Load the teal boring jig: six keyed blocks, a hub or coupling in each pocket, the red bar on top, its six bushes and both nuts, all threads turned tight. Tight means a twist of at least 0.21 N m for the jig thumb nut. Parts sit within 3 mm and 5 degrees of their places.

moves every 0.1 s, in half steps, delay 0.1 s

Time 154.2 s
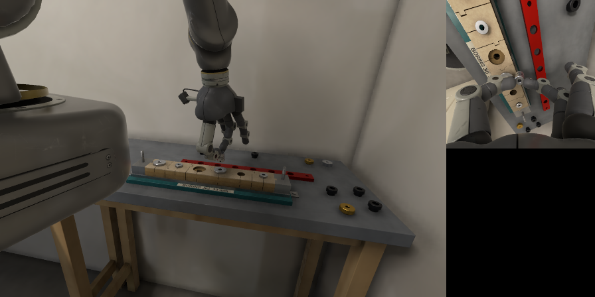C519 R507541373511597522545476586012t500479658i530595676m500515660r470595676e467387325

R547508464502500496500e539502487
R525514480501500498500e531506497
R509512491e521506500
R503508499e511504501
R499506502e506504501
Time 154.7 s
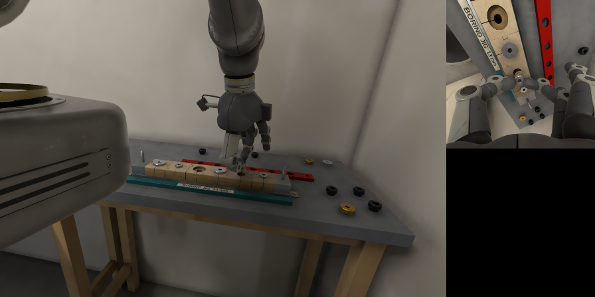C519 R517543366513596524545473585012t500479658i530595676m500515660r470595676e474388323

Re504502500
hold
R500500500
hold
hold
hold
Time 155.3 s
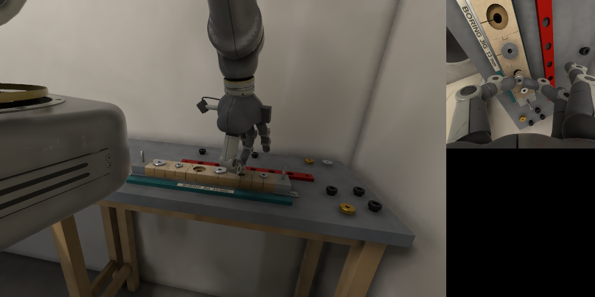C519 R517544367513596524545473585012t500479658i530595676m500515660r470595676e475388323

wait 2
R499504502498500504500
R497506501494500506500
R498508499
R498506499
R500504496
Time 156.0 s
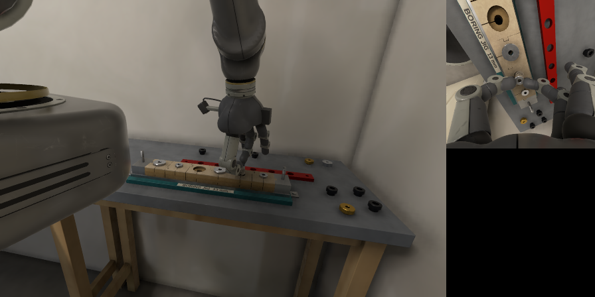C519 R516546367510597521546476586012t500479658i530595676m500515660r470595676e474389327

R497502496498500499500
R497502501495498502500
R500502504490500506500
R503504506483500511500t500507497m500492497
R504504509476500514500
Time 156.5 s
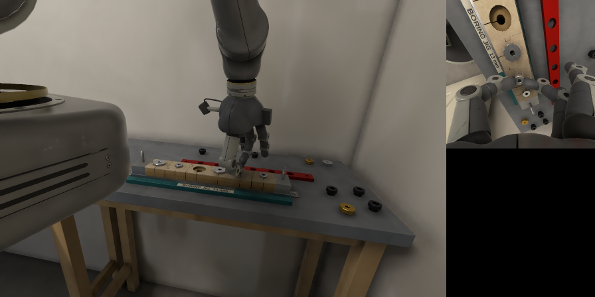C519 R516546367506599514546485588011t500480658i530595676m500514660r470595676e470392334

R505504507475500512500
R504502502485500506500
hold
hold
hold
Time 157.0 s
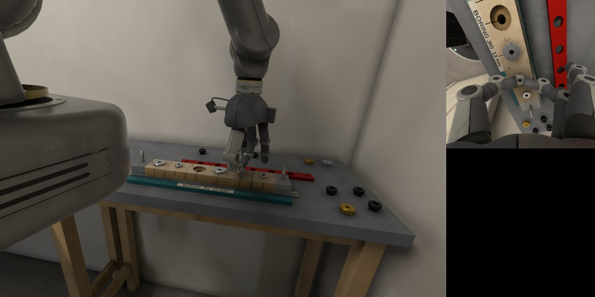C519 R517547367500600502547498588011t500481658i530595676m500515661r470595676e467396343

R501504503502500501500
R502508501504500502500
R503510499
R500512500
R499512502
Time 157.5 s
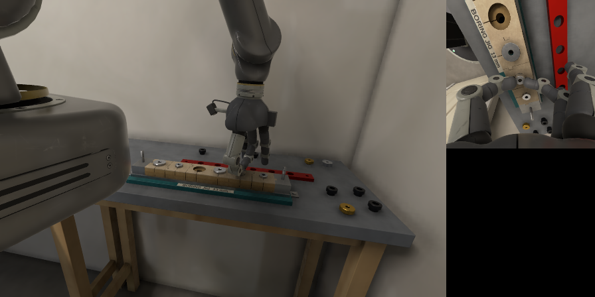C519 R517549367500600504547497588011t500481658i530595676m500515661r470595676e469396343

R500510500
R501506498
hold
hold
R500502500t500502499m500495498
Rt500501500m500499500
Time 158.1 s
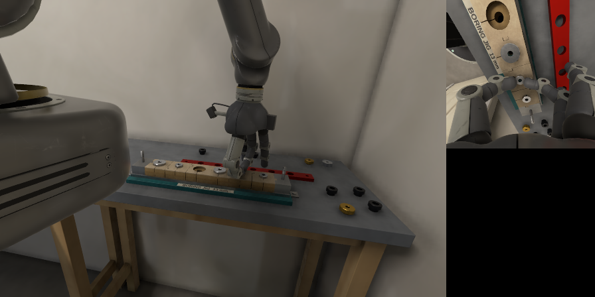C519 R517550367500600504546497588011t500481658i530595676m500515661r470595676e470397344

Rt500498500m500502500
R500500500t500497500m500503500
R500490500t500495500m500505500
R500476500t500491500i500511494m500510500r500511494
R500464500t500490499i500517491m500512499r500517491
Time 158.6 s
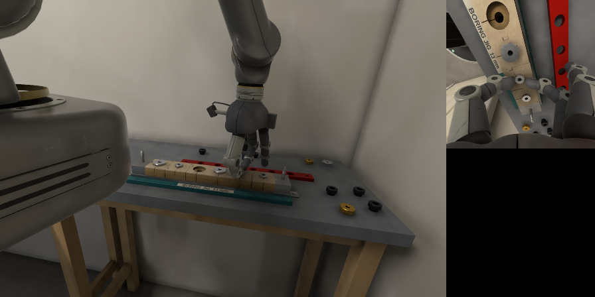C519 R517548367500600504547497588022t500476658i530597675m500521661r470597675e469396342

R505456503500498500500i500517490r500517490
R524466515500490500500t500496500i500515490r500516489
R548482529498480499500i500513490r500514490
R569496540497454496500i500510492r500510492
R583504548498430495500i500506495r500506495
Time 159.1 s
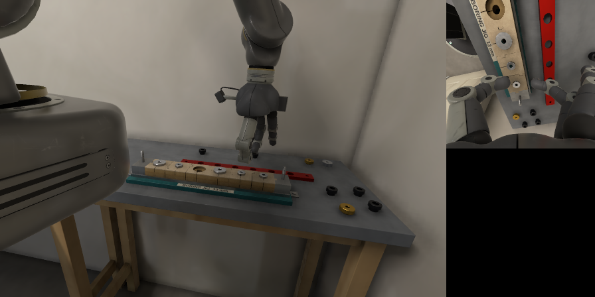C519 R527541373500600503528497596038t500468658i530621660m500530660r470622659e470396342

R589508549501418494500
R592510553504414493500i500502499
R590510552504414493500
R590510552504414493500
R590510552506414494500
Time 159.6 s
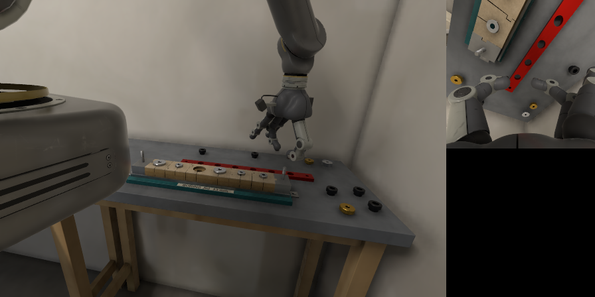C519 R552543388502600506448496585038t500468658i530625657m500530660r470625657e491406345

R593510551507414495500
R593510551509414496500e583558491
R591512550509414496500e580566492
R585512549508418498500e577574492
R580512546507424499500e576584491
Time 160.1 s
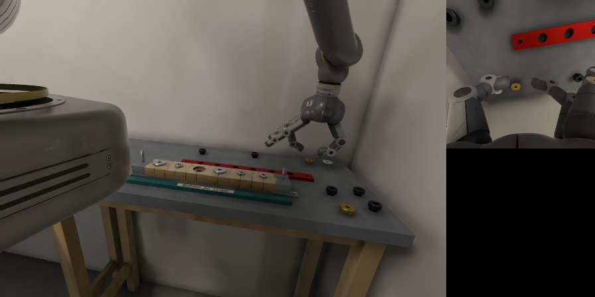C519 R576547403497599512402494519038t500468658i530625657m500530660r470625657e513424344

R562510537507444499500e561574488
R539508521505468498500e538548489
R522504514504480497500
R517506514503484499500
R517510514502484501500e529540484
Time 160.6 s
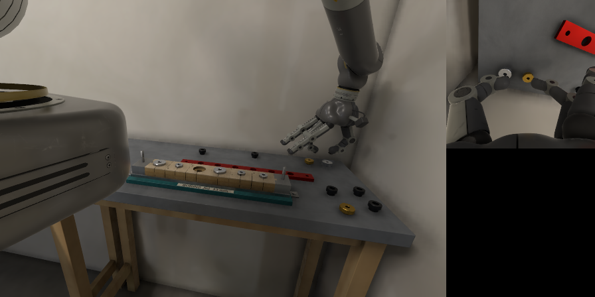C519 R587549410492599513401494484038t500468658i530625657m500530660r470625657e524439343

R519510511502484501500e542548466
R521506512503484499500e546556462
R521508512503486499500e542562466
R519516511503490499500e535566474
R518522510500494500500e525574480
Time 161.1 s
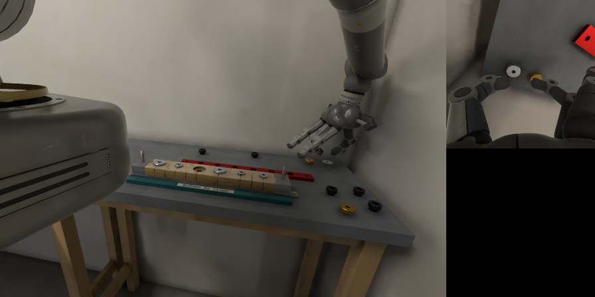C519 R593552413489599514405494470038t500468658i530625657m500530660r470625657e535456334

R513520505e517560486
R508514502
R502508501501498498500
hold
hold
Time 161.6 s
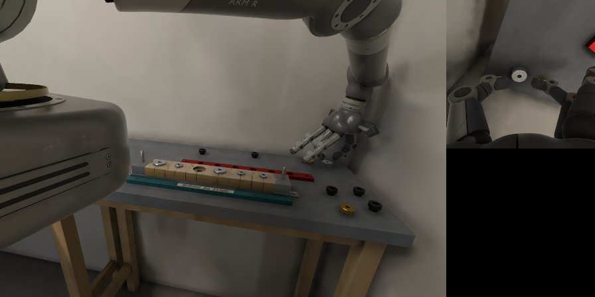C519 R594556413490599513405494469038t500468658i530625657m500530660r470625657e538464333

R500500500
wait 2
R500502500
R500508500
R500514500
R500516500
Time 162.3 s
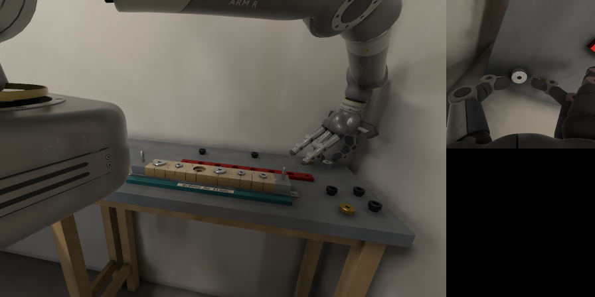C519 R594557413490599513405494469038t500468658i530625657m500530660r470625657e538465333

R500512500
R500506500
hold
hold
Rt500505500m500496500
Rt500512500m500488500
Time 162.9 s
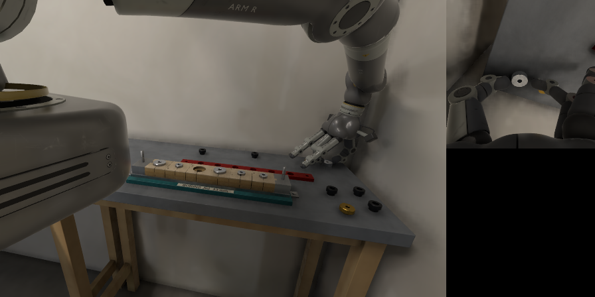C519 R595559413490599513405494469037t500469658i530625657m500529660r470625657e538466333

Rt500502499i500499501m500497499r500499501
Rt500501500i500499500m500498500r500499500
Rt500498499m500498499
Rt500500499i500498502m500494498r500497502
Rt500502500i500502499m500497500r500502499
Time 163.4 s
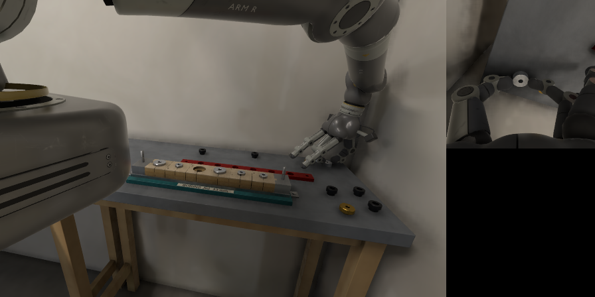C519 R595559413490599513405494469025t500473658i530624658m500522659r470623658e538466333

Rt500501500m500500501r500502499
Rt500502499m500498499r500500501
Rt500503498i500496503m500495497r500495504
R500498500t500504498i500492507m500492496r500492507
R500484500i500490508r500491507
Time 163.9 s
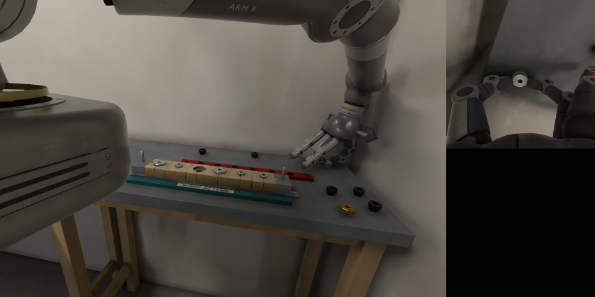C519 R595559413490599513405494469025t500474658i530618663m500522660r470618663e538466333

R498470499t500505498i500492506r500493505
R487464495i500494504r500494504
R472466489i500494504r500498501
R449472481499496502500i500494504r500501499
R427478471498494504500i500494504
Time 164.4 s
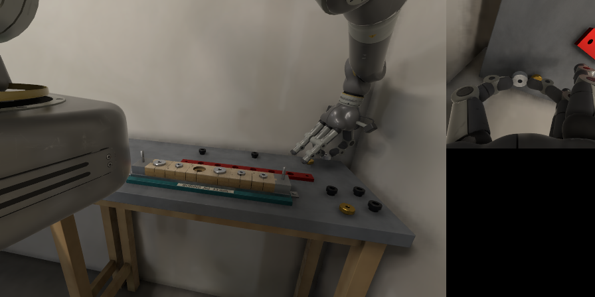C519 R588551411489599513406494468025t500474658i530608670m500522660r470604673e538454326

R408484463500490504500e503434433
R398486457500488504500e499438431
R394488455497486505500e492442441
R393488457497486505500
R394490460497486505500
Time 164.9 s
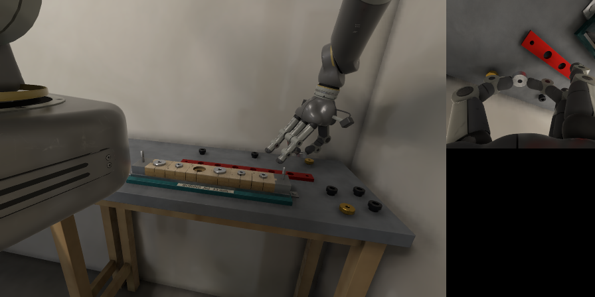C519 R560547399486598511410492457025t500474658i530604673m500522660r470603673e537436309

R392490459499486506500
R392488459499486506500
R393488457497486505500
R392488459497486505500e482466474
R394490460497486505500
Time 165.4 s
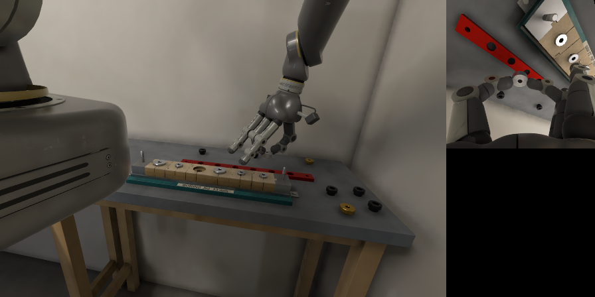C519 R530544387481598507417488446025t500474658i530604673m500522660r470603673e531423300

R395490458497486505500
R392488459497486505500
R394490460497486505500
R398492462497486505500
R409498466497490505500
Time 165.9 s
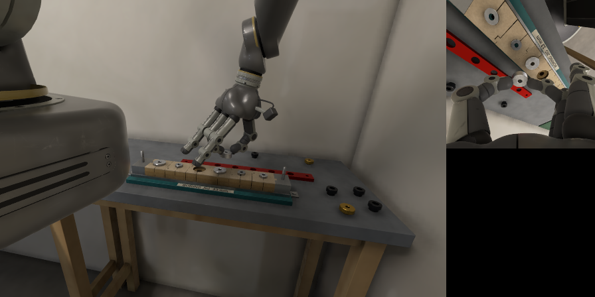C519 R501542375478597502425484436025t500474658i530604673m500522660r470603673e524414296

R427504471498494504500
R453514481
R477524492499498502500
R492522498
R497514501e510514503
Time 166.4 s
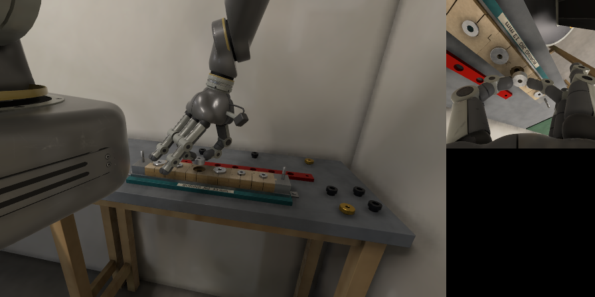C519 R489546371476597500427482434025t500474658i530604673m500522660r470603673e523413299

R500508500
R502504501
R502502501
hold
hold
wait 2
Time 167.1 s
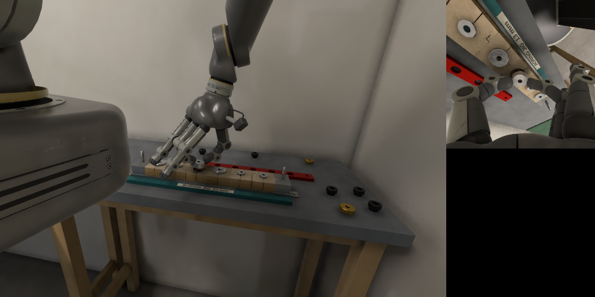C519 R489547371476597500427482434025t500474658i530604673m500522660r470603673e524414299

R500506500501500498500
R503510499502500496500
R503508499
R502506501
R504504502
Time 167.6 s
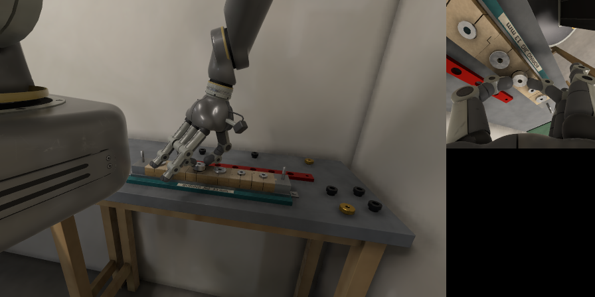C519 R490549371478597501427484434025t500474658i530604673m500522660r470603673e524414300

R504502502
R501502503505500496500
R497502501507500492500
R497500496508500490500
R500500496507500492500
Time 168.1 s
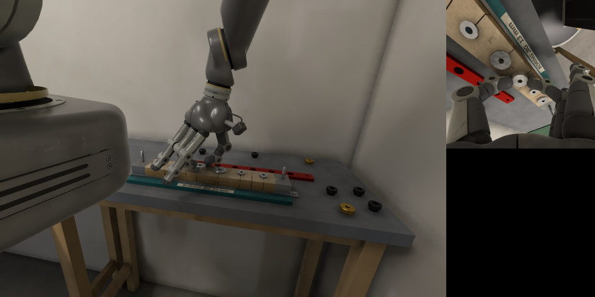C519 R490550371482598505426490433025t500474658i530604673m500522660r470603673e522411300

R500502496506500494500
R498504499506500494500
R497504501505500496500
R496504500
R498504499
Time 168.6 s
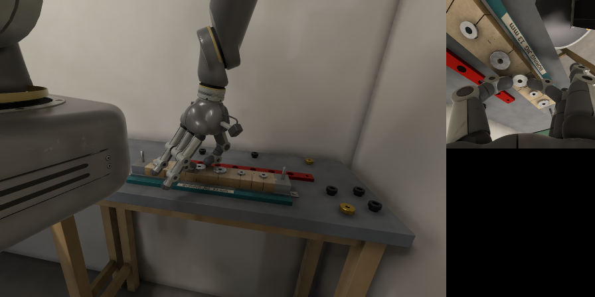C519 R490551371486599510426496433025t500474658i530604673m500522660r470603673e519408301

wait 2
R500502500t500503499m500496498r500503499
Rt500500499m500499500r500501500
Rt500498500m500501500
R500498500t500497500m500503500r500499501
R500490500t500496500m500505500
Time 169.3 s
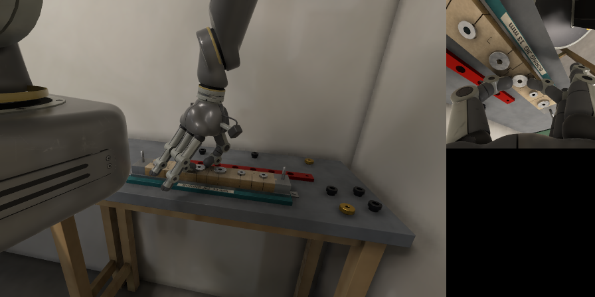C519 R490551371486599510426496433027t500472658i530604673m500523660r470603673e519409301

R500480500t500491500i500507496m500510500r500507495
R502468501t500489506i500511492m500516510r500511493
R506462506498504499500t500483516i500514489m500520518r500511492
R522470519496520498500t500479517i500513489m500517514r500512491
R539484537495538497500i500510492m500513508r500511491
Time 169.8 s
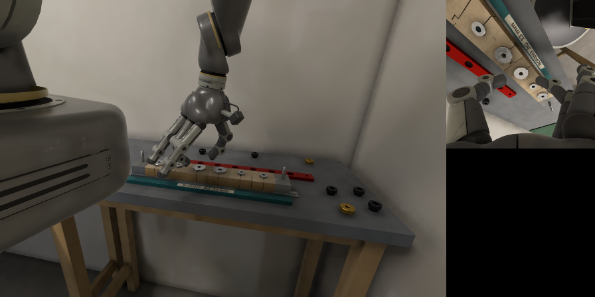C519 R492543372488599509422496438070t500453671i530618662m500547676r470615665e515405298

R557496554491558495500i500506495r500509493
R568504563488574493500i500503497m500504501
R569508565486576492500i500502499r500502498e499514572
R565512561487570495500t500501499r500501499
R552520547490552497500r500503497
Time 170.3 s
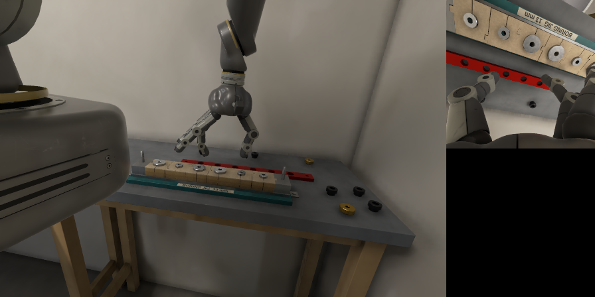C519 R510544389497600503400497499086t500444676i530625657m500554678r470622659e515408314

R535526531495534497500
R516530516499516497500
R504530505501504498500
R501524498
R500512500
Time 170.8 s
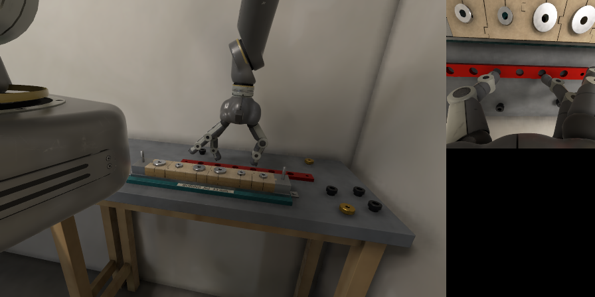C519 R514551393498600500401498515086t500444676i530625657m500554678r470622659e517413322

R498506499
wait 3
R500500500
hold
hold
R500508500
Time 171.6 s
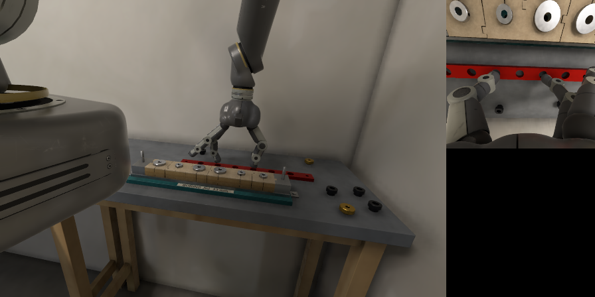C519 R514552393498600501401498515086t500444676i530625657m500554678r470622659e518414322

R500514500
R500516500
R499514502t500499500
R493514505
R484514512
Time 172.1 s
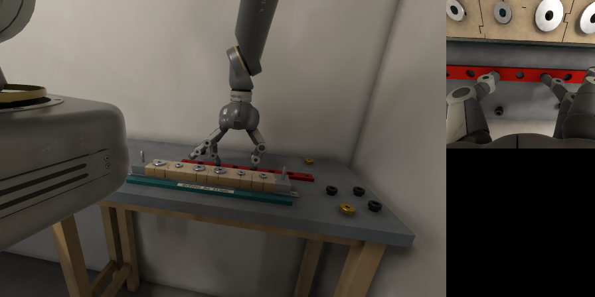C519 R514554393500600500401500515088t500443675i530625657m500554678r470622659e517414325

R472512521
R464510528
R466506525m500505501
R472506517m500506501
R480506512t500502501m500507501
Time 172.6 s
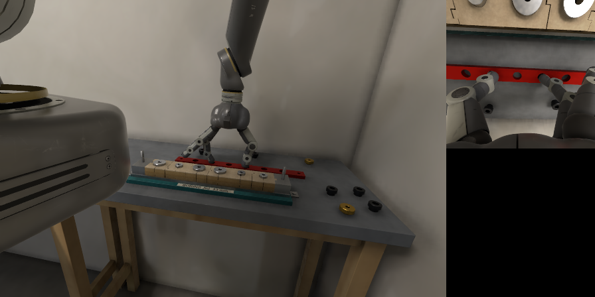C519 R507555399499600500401499515084t500442676i530625657m500549678r470622659e515416330

R486506508t500503501m500509501
R493502505t500503500
R496496503t500503500m500510500
R497486501
R497480501
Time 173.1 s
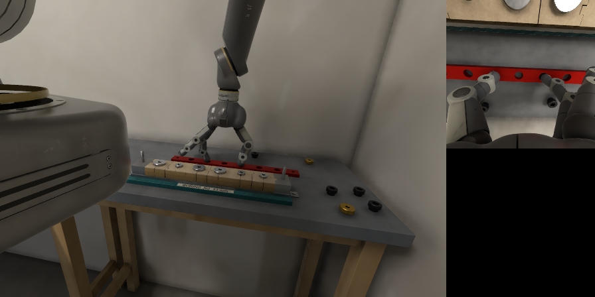C519 R505554400498600501401498515089t500445676i530625657m500557678r470622659e515415330

R500486500t500499500m500501500
Rm500496500
Rm500495500
hold
R500498500t500504500m500497500r500502498
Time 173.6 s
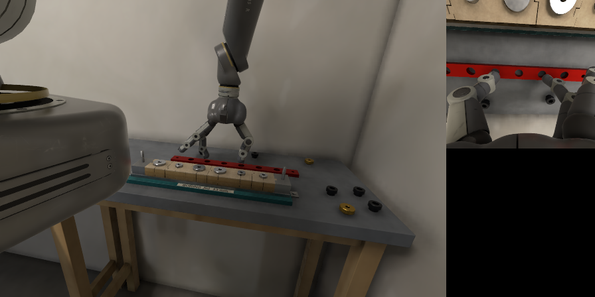C519 R505552400498600501401498515087t500444676i530625657m500555678r470622659e514414329

R500494500500508500500t500512493m500489497
R504490500500520500500t500512492m500488494
R508492498500538500500t500511488m500488489r500503497e497494496
R513498498500554500500t500512487m500487485
R514504499500568500500t500510490m500489489
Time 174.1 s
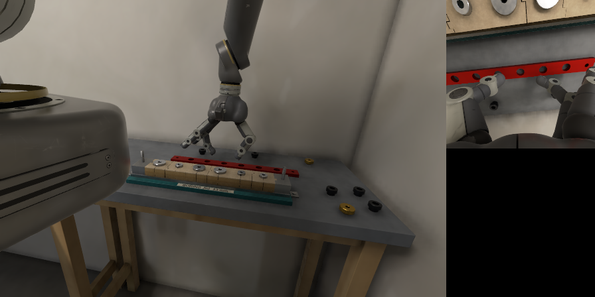C519 R507550399498600501409498542053t500461664i530625657m500537666r470621660e513412328

R513506501500576500500m500491494
R513506498500580500500t500503497m500498498
R515506497500580500500t500502499m500498499
R513508498500580500500t500497506m500497499
R512510500500578500500t500494507i500497502m500493498r500501499e487496511
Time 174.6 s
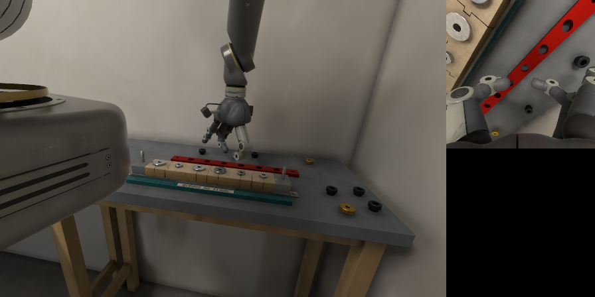C519 R511552399499600502464498593038t500468658i530625657m500529660r470621660e508410332

R510510499500570500500t500502500i500500499m500499500r500505496
R508508498500558500500t500504497i500501499
R505508498500544500500m500503501
R503508499501530498500
R502508501501514498500
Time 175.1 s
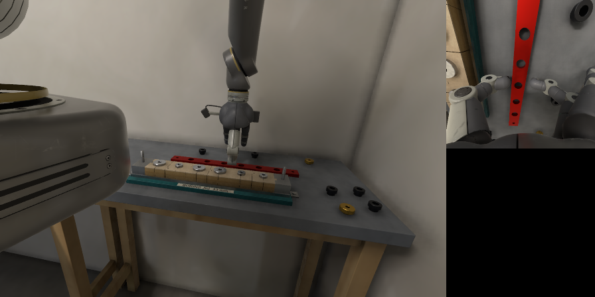C519 R513555399501600502514498599036t500469658i530625657m500528660r470623658e505409335

R500508500500504500500
R500506500
R500504500
hold
hold
